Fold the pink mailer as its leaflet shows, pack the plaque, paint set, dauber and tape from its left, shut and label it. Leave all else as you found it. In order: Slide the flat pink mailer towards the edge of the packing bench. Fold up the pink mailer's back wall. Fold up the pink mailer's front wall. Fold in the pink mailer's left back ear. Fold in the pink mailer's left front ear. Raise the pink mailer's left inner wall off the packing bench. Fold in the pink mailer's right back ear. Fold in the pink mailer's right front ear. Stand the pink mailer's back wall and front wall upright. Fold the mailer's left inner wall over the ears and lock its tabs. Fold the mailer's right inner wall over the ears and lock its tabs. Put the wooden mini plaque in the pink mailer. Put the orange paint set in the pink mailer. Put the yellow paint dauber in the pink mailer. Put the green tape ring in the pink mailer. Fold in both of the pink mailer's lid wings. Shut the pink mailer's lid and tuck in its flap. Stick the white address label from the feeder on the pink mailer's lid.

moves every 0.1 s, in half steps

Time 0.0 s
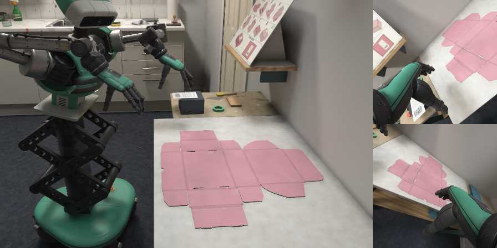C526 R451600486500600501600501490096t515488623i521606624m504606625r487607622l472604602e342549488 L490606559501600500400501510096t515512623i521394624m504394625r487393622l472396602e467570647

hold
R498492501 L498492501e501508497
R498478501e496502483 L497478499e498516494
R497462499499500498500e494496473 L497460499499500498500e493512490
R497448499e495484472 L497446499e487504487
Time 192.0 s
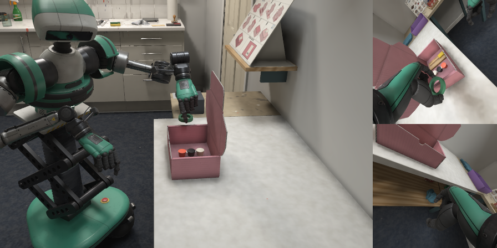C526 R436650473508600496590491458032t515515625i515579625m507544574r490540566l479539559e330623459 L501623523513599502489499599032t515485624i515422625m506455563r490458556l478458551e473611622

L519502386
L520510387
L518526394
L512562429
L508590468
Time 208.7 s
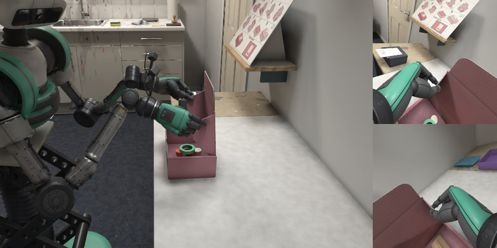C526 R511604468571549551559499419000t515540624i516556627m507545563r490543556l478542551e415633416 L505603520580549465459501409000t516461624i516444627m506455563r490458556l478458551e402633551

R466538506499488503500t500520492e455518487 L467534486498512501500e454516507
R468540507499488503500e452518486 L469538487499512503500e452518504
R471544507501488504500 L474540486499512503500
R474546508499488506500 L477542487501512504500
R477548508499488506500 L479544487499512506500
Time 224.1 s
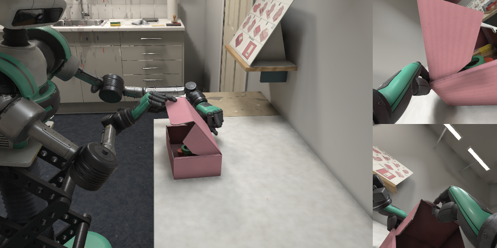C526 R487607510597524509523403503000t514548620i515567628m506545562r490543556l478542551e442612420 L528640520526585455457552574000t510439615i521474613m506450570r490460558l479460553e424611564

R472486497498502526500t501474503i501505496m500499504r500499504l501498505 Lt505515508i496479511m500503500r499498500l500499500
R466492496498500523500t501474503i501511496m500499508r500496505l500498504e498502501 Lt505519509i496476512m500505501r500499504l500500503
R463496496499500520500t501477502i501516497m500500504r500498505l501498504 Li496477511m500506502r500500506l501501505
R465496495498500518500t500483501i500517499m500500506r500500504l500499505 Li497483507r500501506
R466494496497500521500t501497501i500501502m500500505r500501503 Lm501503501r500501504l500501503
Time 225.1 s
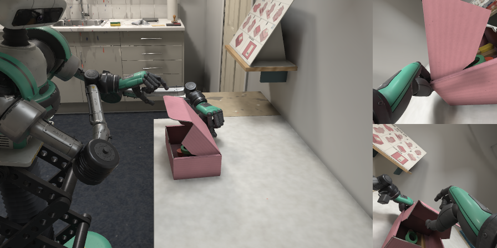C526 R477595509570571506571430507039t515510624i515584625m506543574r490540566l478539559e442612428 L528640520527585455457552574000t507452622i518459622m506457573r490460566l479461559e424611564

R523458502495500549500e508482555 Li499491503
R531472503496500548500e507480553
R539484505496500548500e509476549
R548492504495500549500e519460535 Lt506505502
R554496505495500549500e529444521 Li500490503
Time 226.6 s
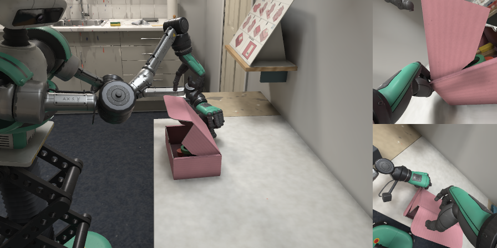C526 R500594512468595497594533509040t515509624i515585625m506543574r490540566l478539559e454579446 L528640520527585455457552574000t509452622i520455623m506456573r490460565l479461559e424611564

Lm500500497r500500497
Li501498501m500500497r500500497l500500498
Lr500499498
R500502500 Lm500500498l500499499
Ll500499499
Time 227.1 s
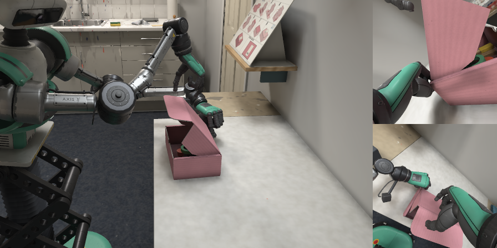C526 R501594512468595497594532509040t515509624i515585625m506543574r490540566l478539559e454579445 L528640520527585455457552574000t509452622i521455624m506456569r490459561l479460556e424611564

Lr500500499
hold
hold
R493510497501496504500t500499500e503500491
R486522497500492510500e504500485
R483530497499490513500e505498482
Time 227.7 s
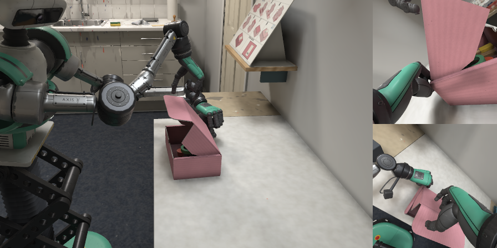C526 R499597511464593495593536512041t515508624i515585625m506543574r490540566l478539559e455579444 L528640520527585455457552574000t509452622i521455624m506456568r490459561l479460555e424611564

R483528497500492510500e505498482
R483524497502494499500e507504471 Lt502501500
R483522497503498486500e506510459
R486518497503500476500e507508454
R489514498504500471500t500501500i500499500e506502452
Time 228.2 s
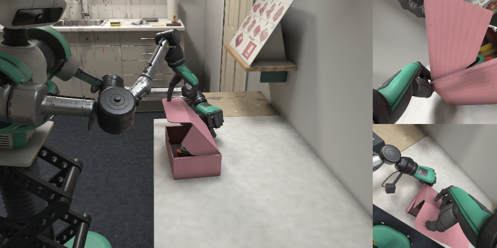C526 R495603511473596495595528515042t515508624i515585625m506543574r490540566l478539559e456580436 L528640520527585455457552574000t509452621i521455624m506456568r490459561l479460555e424611564

R492512498506500469500e506498452
R492512498506500469500t500502500e505494453
R492514498506500469500e502500460
R492514498505500468500t500503500
R492516498505500468500t500505500i500495500r500500499
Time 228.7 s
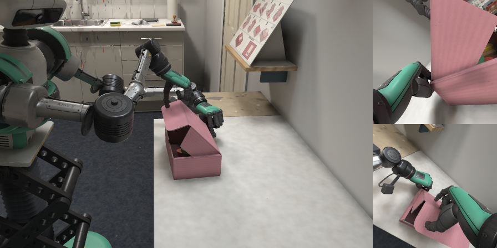C526 R494606510501600500599499516042t515507624i515584625m506543574r490540566l478539559e457580425 L528640520527585455457552574000t509452621i521455624m506456568r490459561l479460555e424611564

R492516498505500468500t501510500i501489500m500500497r500500498l501501498 Li501497501
R494516499506500469500t501518499i501482499r500500497
R497516499506500469500t501520498i501484498m500500497r500500497l501501497
R499518498505500468500t500501500i499508500m500500502r500500502l500500502
R500516500505500468500t500498500i499512501m500500503r500500502l500500502
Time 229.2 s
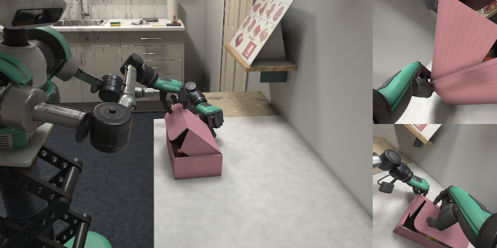C526 R493609510525597504596475515024t515518624i516570624m506543571r490540564l479540557e456584420 L528640520527585455457552574000t509452621i522454624m506456568r490459561l479460555e424611564

R503518501505500468500t500496500i499513501 Li500499501
R504516499505500468500t501503500i500499500r500500501l500499501
R507516500505500468500t502512499i501488499m500500499r500501500l500499500e496508491
R507516500505500468500t502526497i502475496m500500497r500500497l500500498e497506495 Lt502501501
R503520501505500468500t502524497i502480496
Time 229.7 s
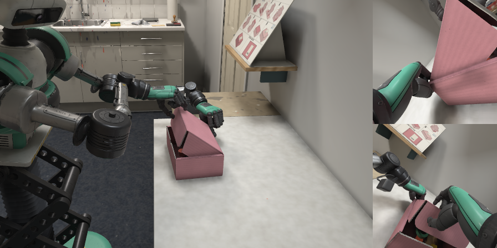C526 R495613511552585508584447514018t514522623i516566624m506543572r490540564l479539558e455587417 L528640520527585455457552574000t509453621i522453624m506456568r490459561l479460555e424611564

R497526499506500469500t502514498i501491498m500500497r500500497l501500497 Lt504495499i500505498m500500501r499500501l500500501
R492530498504502471500t502494501i499510502m500500502r500500502l500500502 Lt505485494i501515493
R488534496504502473500t502494501i499511502r500500502l500500502 Lt506483493i501516492m500499500r500499500l501500500
R489536498504500481500t502493502i499511502l500500502 Lt505502502i499498501
R489534498502500489500t501501500i500499500r500500501l500500501e495514503 Lt507506503i500492503m500500502r500500501l501501501
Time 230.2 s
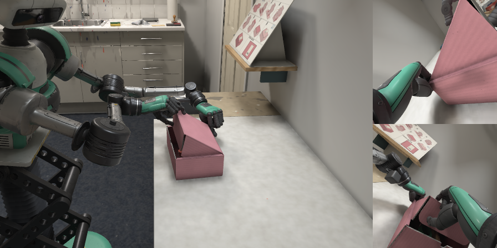C526 R492619510568572512571431512027t515519624i515577626m506543573r490540565l479539559e453592417 L528640521527585455457552574000t508449620i519460622m506455569r490459561l479460555e424611564

R491530497499502503500t500508499i501488499m500500499r499500500l500500499 Lt506508504i499489504m500501504r500501503l500501503
R493526497497502514500i501487498r500500499 Lt507506503m500501504r500501504
R499518498497500514500m500500498 Lt512462475i508535473
R502506499497500507500t500508499r500501498l501500499 Lt513461474m500500497r500500497l500500498
Ri501494499 Lt513464476r500500497l501500497
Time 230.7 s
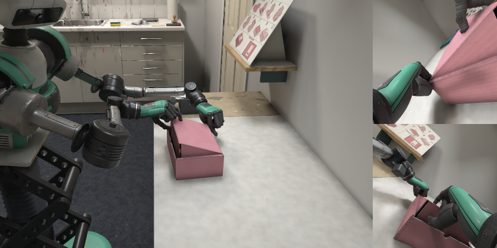C526 R490624510564576511575435513022t515520624i515571625m506543571r490541564l479539558e452594417 L528640521527585455457552574000t508442617i522474613m506454571r490460563l479461557e424611564

Rm500500499 Lt507513507i496479510m500500498
R503500501499502503500t500506499i501496500 Lt512475483i503514487m500501499r500499498l500499498
R499498498499502513500t500502500i500499500 Lt513472481i504516485m500500497r500500497l500499498
R493498497495500525500t500499500i499500500m500500501 Lt513469478i505522480l500500498
R492496496494500531500t500499500i500501500 Lt505517508i495476512m500501498r499499498l500499498
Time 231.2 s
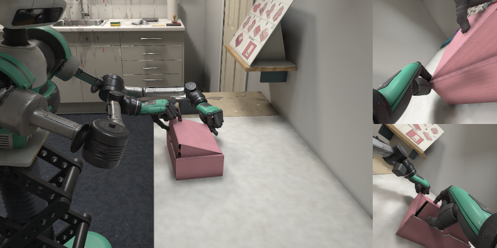C526 R489624509555583509582444513025t515519624i515574625m506543571r490541563l479539557e452594416 L528640520527585455457552574000t509438615i522475612m506450570r491460559l479460553e424611564

R491496494494500533500t500501500i500498500e504488495 Lt505516508i495477512m500503501r499499501l500500501
R489498495495500535500t500499500i500498500e505488497 Lt506517508i495476512m500505502r500500504l500500503
R488500496494498533500t500496500i500501500 Lt507512505l500501504
R486506497494500533500t500490500i500508500m500500501r500500501l500500501 Lm500503501r500501504l501501504
R488510496495500532500i501510500m500500502r500500502l500500502 Lm500502502r500500503
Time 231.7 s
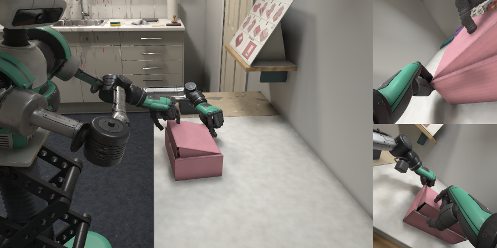C526 R485625508529596504594471516034t515514624i515581625m506543572r490541564l479539558e453592416 L528640520527585455457552574000t508450621i518460622m506456572r490460564l479461558e424611564

R492518498495500532500i501508500 Ll500500502
R494524499495500528500i501505500r500500502 Lr500500502
R497528499496500522500m500500501 Ll500500501
R500528500498500516500 Lt507506503i499490504m500500501
R500518500498500508500i500499500
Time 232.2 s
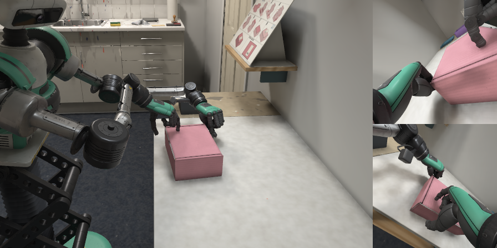C526 R483630508510599502598490517041t515509624i515588625m506543574r490541566l479539559e452594417 L528640520527585455457552574000t507451621i518459622m506457573r490460566l479461559e424611564

R502502499 L500496507500498500500t506506503
R508468487500492500500i500498500e507478481 L503478537504486502500t506509503i499488504
R519436470500482500500i500497500e507464457 L503458568509474506500t506506502i500491503
R532436447500468500500e496464423 L483444579510462508500t506512502i500486503
R543460428500458500500i500498500e479472398 L460442573507458507500t505517502i499479504
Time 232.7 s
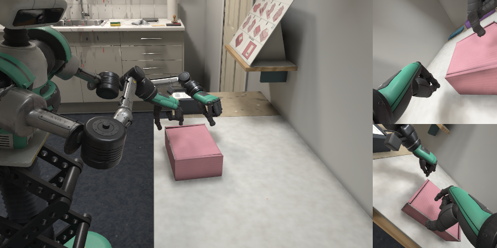C526 R488621501509600502594491532040t515509624i515585625m506543574r490541566l479539559e453589409 L526632534531589466441546566000t508455622i519455624m506457574r490460566l479461559e419611573

R549478416500452500500 L438446561506456506500t505519502i500477503
R551482415500450500500t501501500i500498500 L425446553503456505500i500480502
R547488420500450500500t501505500i500494500 L419450548502456503500i499494498
R540490427500450500500t500501500i499498500 L424452544502458503500
R534492436500450500500t500505500i500495500 L450468526501474502500t501500500i498501499
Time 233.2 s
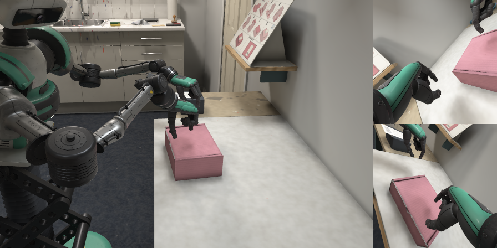C526 R499618481507600506572491569035t515512624i515581625m506543574r490541566l479539559e444584386 L508619548539590482419543540012t513472624i517435626m506457574r490460566l479461559e395607593

R532496440500450500500t501517498i502483498m500500497r500500498l500500498 L481486508499490503500i499500500
R531500443498452501500t500504500i500497500m499500500r500499500l500499500 L500500500
R529502447498452501500t500508499i500491499m500500499r500500499l500500499 Li499500500
R526500449500450500500t499496501i499505501m500500502r500500501l500500501 Lt501500501
R526500449500450500500t500500501i499500500
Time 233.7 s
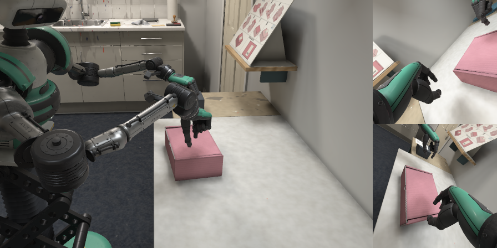C526 R506617467504600508536491593022t515521624i515572625m506543573r490540565l478539559e440583380 L507619548538591482418542539011t514472624i516434626m506457574r490460566l479461559e393606595

R526498449500450500500t500501500i500499500
R524500453498452501500t501509498i501490498m500500498r500500499l501500499 Li499500500
R516500470498468501500t500501500i500500501m500501500r500500501l501500500
Ri500502501m500500501
R499500498500498500500i499505501r500500501l500500501
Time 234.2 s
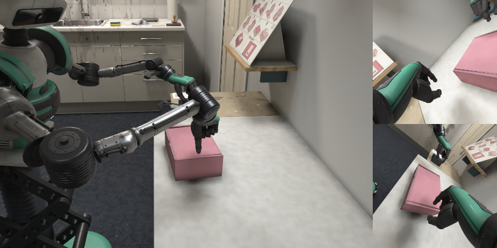C526 R510617459501600508509491599020t515522624i515571626m506543574r490540566l479539559e443583384 L507619548538591482418542539011t515472625i515434626m506457574r490460566l479461559e393606595

hold
hold
hold
Lt500504501i500494501m500500505
Lt500516502i500481502m499496522
Lt500530500i502470500m499473543
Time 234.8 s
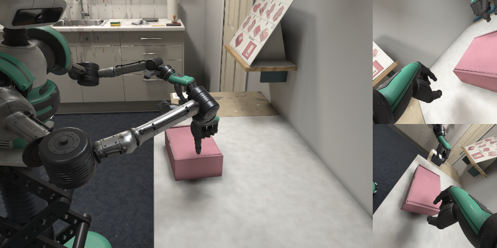C526 R510617459501600509510491599021t515521625i515572625m506543575r490540566l479539560e442583384 L507619548538591482418542539019t514477626i515427627m506457581r490460566l479461559e393606595

Lt501534498i505469498m499448545
Lt501526496i504479496m501447528
Li503489497
Li504496499m501481500
Li504498500m501491500
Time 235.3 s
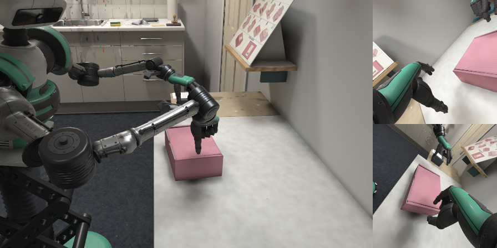C526 R510617459501600509510491599021t515521625i515572625m506543575r490540566l479539560e442583384 L507619548538591482418542539096t515511623i520395624m506401625r490460566l479461559e393606595

hold
hold
hold
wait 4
L479508536499494496500t500490502i500504501m500504500
L456514571498488489500t500484502i500509501m500509500
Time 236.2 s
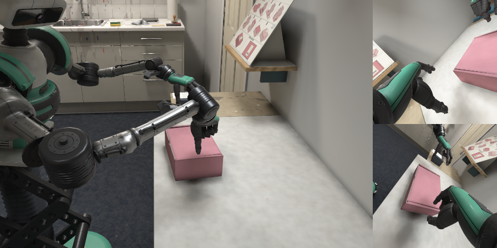C526 R510617459501600509510491599021t515521625i515572625m506543575r490540566l479539560e442583384 L506619550539590483418543538096t515510623i524395625m507395625r490460566l479461559e390605596

L443518587497480485500t500483501i500512501m500512500
L445516579497474481500t500488500i500512500m500511500
L448518569496472476500t500489500i500511500m500512500
L448518566496470473500t499487500i500511500m500512500
L448520574496466473500t500484500i500512500m500512500
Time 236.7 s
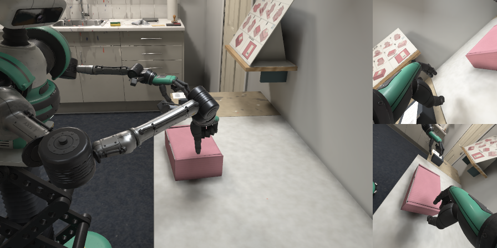C526 R510617459501600509510491599021t515521625i515572625m506543575r490540566l479539560e442583384 L494623570558581490421559519060t515488625i524414626m506413626r490460566l479461559e365602600

L448520584496462473500t500488500i500512500m500512500
L448522591498464475500t500496500i500512500m500512500
L453524595499468477500t500498500i500505500m500507500
L460528595499476481500t500498500i500505500m500506500
L467532597498482487500t500496499m500502499
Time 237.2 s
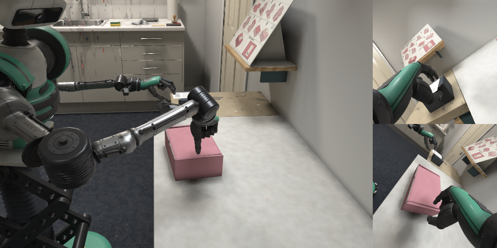C526 R510617459501600509510491599021t515521625i515572625m506543575r490540566l479539560e442583384 L482628593574566506434575497034t515477625i524427626m506428626r490460566l479461559e346615584

L478528578498490494500t501483496i499510498m500508497r500500498l500500498
L489514541t500497499i500502499m500502499r499500500l501500500
L497502509500498500500t501489498i500506499m500507499r500500498l500500499
Lt499509502i501496501m500497502r500500501l500500501
hold
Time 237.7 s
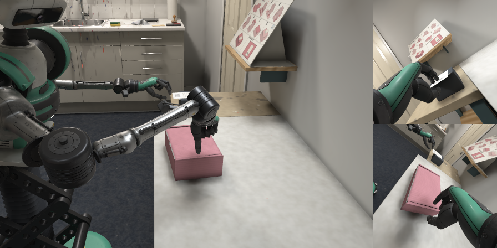C526 R510617459501600509510491599021t515521625i515572625m506543575r490540566l479539560e442583384 L479631603576564509436577493017t516467623i523434625m506435624r490460565l479461559e344612586

L506502501t499508502i500498501m500497501
L516502502
L524502503t500498500i500501500m500501500
L527502501t501491498i500503499m500504499r500500499l501500499
L527502501t500497500i500501500m500501500r500500501l501500500
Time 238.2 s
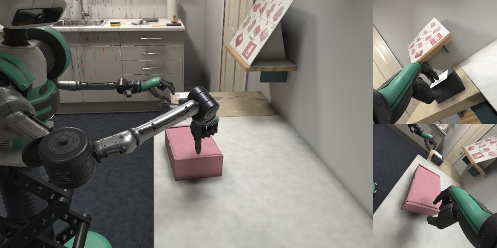C526 R510617459501600509510491599021t515521625i515572625m506543575r490540566l479539560e442583384 L484632604576564509436576493024t515472624i524433625m506432625r490460566l479461559e348614586

L527502501t501492498i499504499m500503499r500500499l500500499
L521502503t501487496i499507498m500506498r500500497l500500498
Lt500503500i500501500m500501500r500500501l500500501
Lt500501500i500500501m500501500r500500501l500500501
Lt499510503i501496502m500497502r500500502
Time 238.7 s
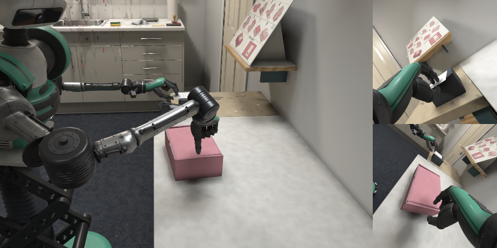C526 R510617459501600509510491599021t515521625i515572625m506543575r490540566l479539560e443583384 L488632604576564509436576493015t515467623i523436625m506436624r490460566l479461559e352615587

hold
hold
Lt500498501i500504500m500503500
Lt500495500i500506500m500505500
Lt500494500i500507500m500505500
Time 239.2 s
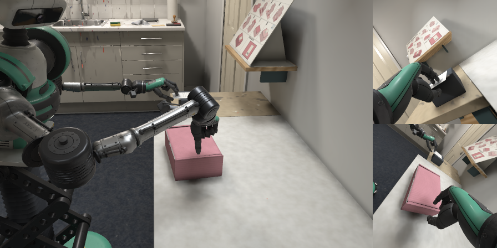C526 R510617459501600509510491599021t515521625i515572625m506543575r490540566l479539560e442583384 L488632604576564509436576493016t515469625i524438626m506437625r490460566l478461559e352615587

Lt500494500i500507500m500505500
Lt500495500m500506500
Lt500495500i500501499m500506500
L500502500500500500500t500495500m500500499
Lt500494499
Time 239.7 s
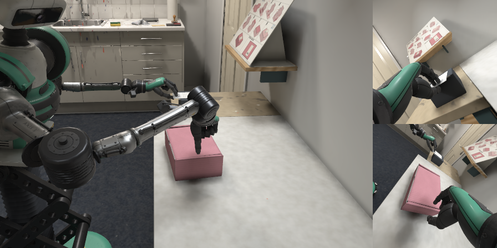C526 R510617459501600509510491599021t515521625i515572625m506543575r490540566l479539560e443583384 L488632604576564509436577493006t515463625i524442625m507441627r490460566l478461559e352615587

Lt500496498i499503499m500505498
Lt501493497i499506499m499508498r500500498l501500499
Lt501493497r500500497l501500498
L500496500l501500497
L501488502m500506498r500500497
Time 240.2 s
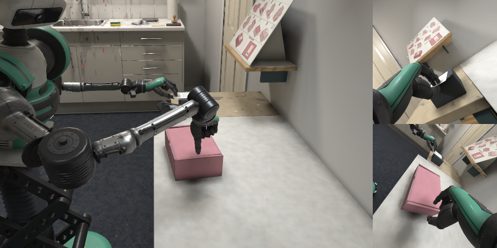C526 R510617459501600509510491599021t515521625i515572625m506543575r490540566l479539560e442583384 L488631604576564509437577493003t515462624i524444625m506442626r490460564l479461558e352615587

L503482501r500499498l500499498
L503476501500500500500t501493498i499505498m500505498r500499498
R500498500 L506462501501500497500t501493498i499505498r500499498l500499498
L507448500501500494500t501492498i499505498m500505498r500499497
L510442500502500492500t501492497i499505498l500499498
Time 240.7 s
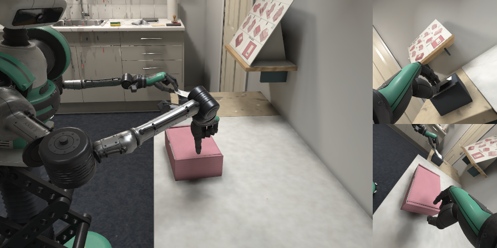C526 R510617459501600509510491599021t515521625i515572625m506543575r490540566l479539560e443583384 L489624604577563509438578493000t515458623i523446625m506446625r490459560l479460554e353615588

L510442500502500492500t501491496i499505498m499505497r500499498l500499498
L510442500500500493500t500490496i499506498m499506497r500499498l500499498
L511442502500500493500r499499498
L511440502502500492500r499499498l500500498
L510446500502500492500
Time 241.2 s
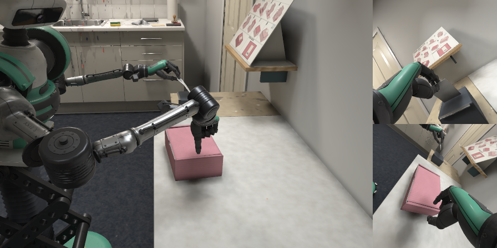C526 R510617459501600509510491599021t515521625i515572625m506543575r490540566l479539560e443583384 L492609604581557510443582494000t515458623i524447625m506446625r490457557l478458552e356614589

L506466501
L503486501
hold
hold
R521508517497490499500 L506500462
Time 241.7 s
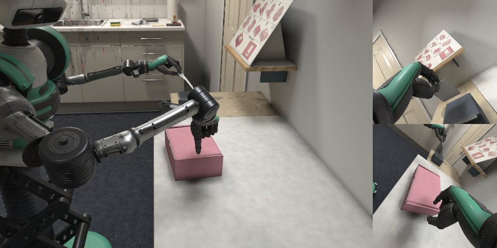C526 R510617459501600509510491599021t515521625i515572625m506543575r490540566l479539560e443583384 L493604604582556510445583494000t515458623i524447625m506446625r490457556l478459551e357614590

R544514536496478501500 L512500424
R555520550496472501500 L517500404
R552518545494474499500 L517500404
R532510529496482498500 L516498402500498500500
L514498403
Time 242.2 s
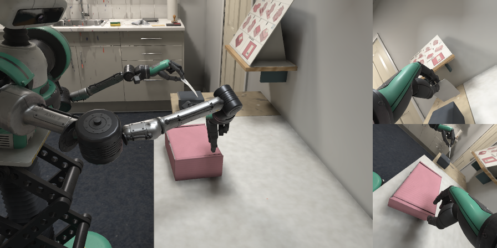C526 R521621469500600505490495599021t515521625i515572625m506543575r490540566l479539560e453582405 L496605583582556511444583493000t515458623i524447625m506446625r490457556l478459551e365630572

L514496403500498500500
L513498402499498503500
L514500403499498503500
L513500404e522520429
L511498406500498500500e517510454
